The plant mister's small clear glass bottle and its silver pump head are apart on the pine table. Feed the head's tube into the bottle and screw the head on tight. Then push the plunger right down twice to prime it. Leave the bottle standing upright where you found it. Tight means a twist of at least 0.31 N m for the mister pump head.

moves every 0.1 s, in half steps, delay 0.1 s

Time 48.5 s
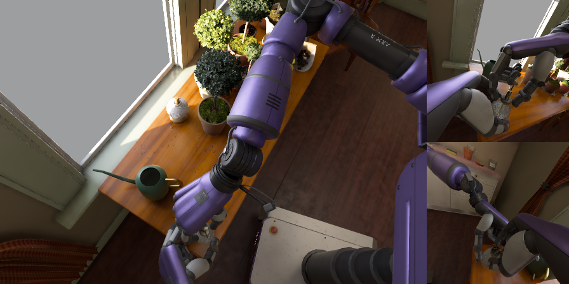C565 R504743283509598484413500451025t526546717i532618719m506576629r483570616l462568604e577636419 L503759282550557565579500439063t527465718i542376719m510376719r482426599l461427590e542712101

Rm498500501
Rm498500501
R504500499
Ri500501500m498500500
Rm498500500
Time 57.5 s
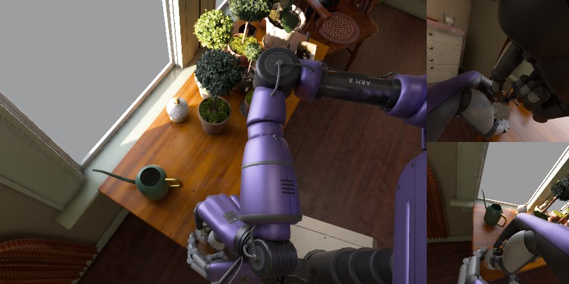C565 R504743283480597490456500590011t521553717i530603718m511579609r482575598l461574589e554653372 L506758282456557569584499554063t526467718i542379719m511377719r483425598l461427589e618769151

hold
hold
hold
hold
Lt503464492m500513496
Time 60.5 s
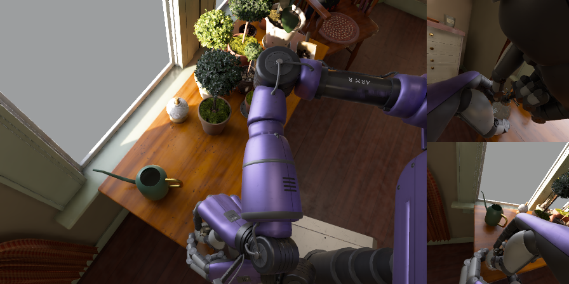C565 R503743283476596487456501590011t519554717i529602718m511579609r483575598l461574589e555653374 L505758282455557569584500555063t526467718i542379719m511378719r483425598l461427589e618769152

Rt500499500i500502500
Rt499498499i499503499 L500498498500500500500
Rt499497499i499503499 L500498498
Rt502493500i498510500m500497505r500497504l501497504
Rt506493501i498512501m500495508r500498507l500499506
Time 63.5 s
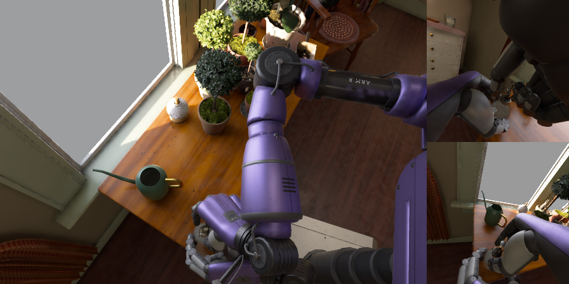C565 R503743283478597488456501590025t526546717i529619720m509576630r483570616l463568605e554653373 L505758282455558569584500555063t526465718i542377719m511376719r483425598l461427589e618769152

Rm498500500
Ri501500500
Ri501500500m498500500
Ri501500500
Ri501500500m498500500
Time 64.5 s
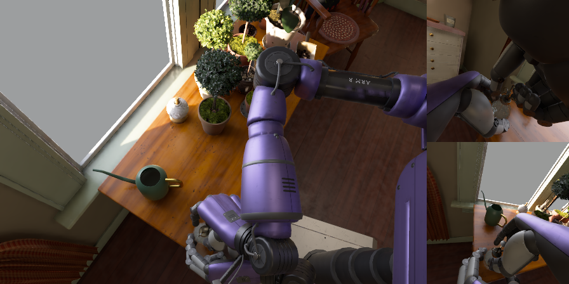C565 R503743283478597488456501590025t526546717i533618720m506576630r483570616l463568605e554653373 L505758282455558569584500555063t526465718i542377719m511376719r483425598l461427589e618769152

hold
Rm499500500
Rm499500500
Ri500501500m498500500
Ri501500500
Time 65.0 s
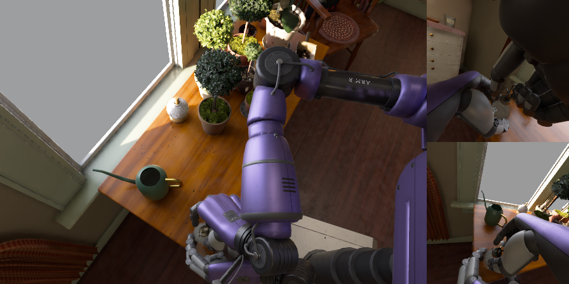C565 R503743283478597488456501590025t526546717i535618720m504576630r483570616l463568605e554653373 L505758282455558569584500555063t526465718i542377719m511376719r483425598l461427589e618769152

hold
hold
Rm499500500
hold
hold
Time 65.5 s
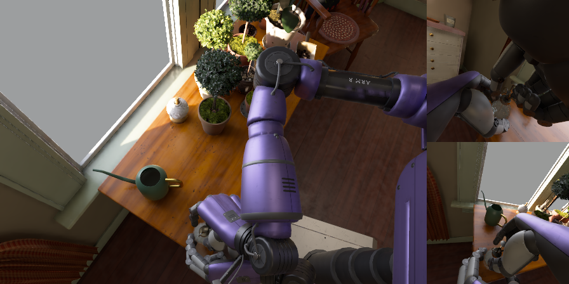C565 R503743283478597488456501590025t526546717i537618720m503576630r483570616l463568605e554653373 L505758282455558569584500555063t526465718i542377719m511376719r483425598l461427589e618769152

hold
hold
hold
hold
hold
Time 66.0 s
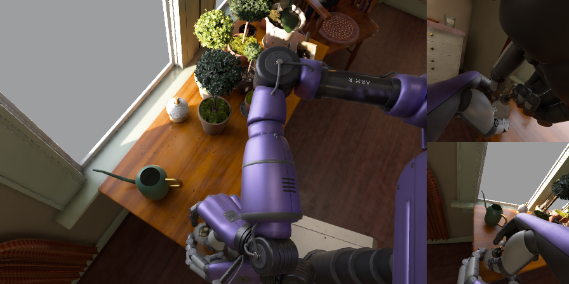C565 R503743283478597488456501590025t526546717i537618720m503576630r483570616l463568605e554653373 L505758282455558569584500555063t526465718i542377719m511376719r483425598l461427589e618769152

hold
hold
Rr499500500
hold
hold
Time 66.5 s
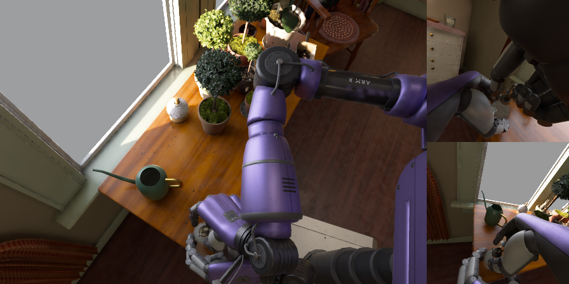C565 R503743283478597488456501590025t526546717i537618720m503576630r482570616l463568605e554653373 L505758282455558569584500555063t526465718i542377719m511376719r483425598l461427589e618769152

hold
hold
hold
hold
hold
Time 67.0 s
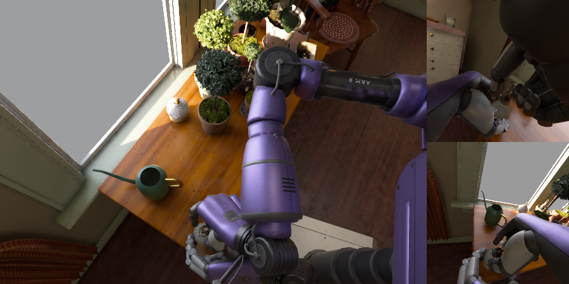C565 R503743283478597488456501590025t526546717i537618720m503576630r482570616l463568605e554653373 L505758282455558569584500555063t526465718i542377719m511376719r483425598l461427589e618769152

Rr501500500
hold
hold
hold
hold
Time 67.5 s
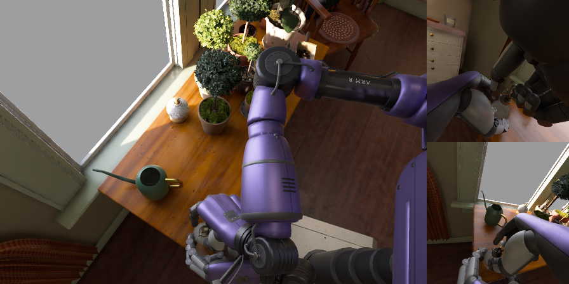C565 R503743283478597488456501590025t526546717i537618720m503576630r483570616l463568605e554653373 L505758282455558569584500555063t526465718i542377719m511376719r483425598l461427589e618769152

hold
Rr499500500
hold
hold
hold
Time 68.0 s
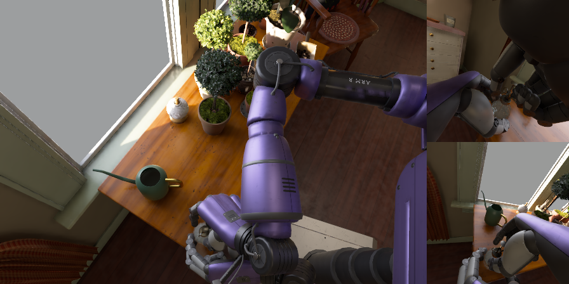C565 R503743283478597488456501590025t526546717i537618720m503576630r482570616l463568605e554653373 L505758282455558569584500555063t526465718i542377719m511376719r483425598l461427589e618769152

hold
hold
hold
hold
hold
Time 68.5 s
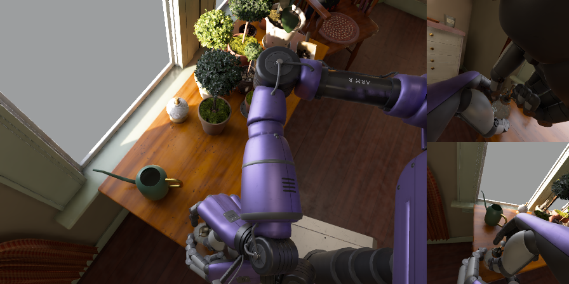C565 R503743283478597488456501590025t526546717i537618720m503576630r482570616l463568605e554653373 L505758282455558569584500555063t526465718i542377719m511376719r483425598l461427589e618769152

Rr501500500
hold
hold
hold
hold
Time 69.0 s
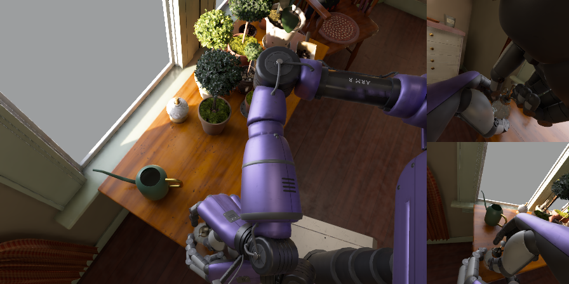C565 R503743283478597488456501590025t526546717i537618720m503576630r483570616l463568605e554653373 L505758282455558569584500555063t526465718i542377719m511376719r483425598l461427589e618769152

hold
Rr499500500
hold
hold
hold
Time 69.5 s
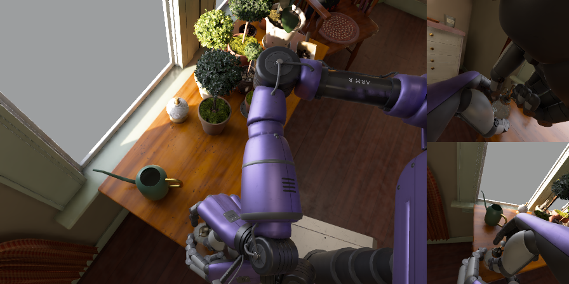C565 R503743283478597488456501590025t526546717i537618720m503576630r482570616l463568605e554653373 L505758282455558569584500555063t526465718i542377719m511376719r483425598l461427589e618769152

hold
hold
hold
hold
hold
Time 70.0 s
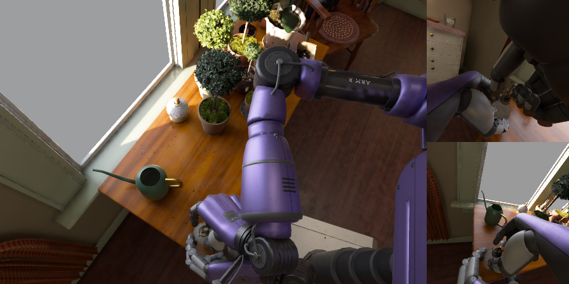C565 R503743283478597488456501590025t526546717i537618720m503576630r482570616l463568605e554653373 L505758282455558569584500555063t526465718i542377719m511376719r483425598l461427589e618769152

hold
hold
Rr501500500
hold
R508490500500498500500
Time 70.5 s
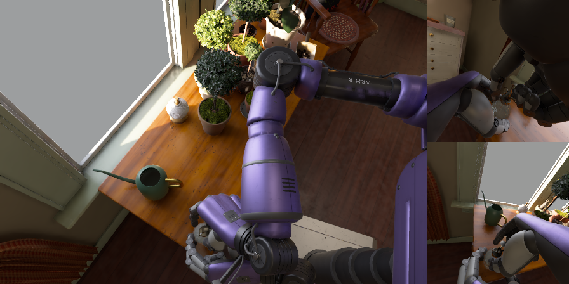C565 R503743283478597488456501590025t526546717i537618720m503576630r482570616l463568605e554653373 L505758282455558569584500555063t526465718i542377719m511376719r483425598l461427589e618769152

R516478503502496500500
R518460504502494498500
R512444500503490496500r499500499e503454515
R508434500503484495500e505416515
R511432498503480495500e510416522
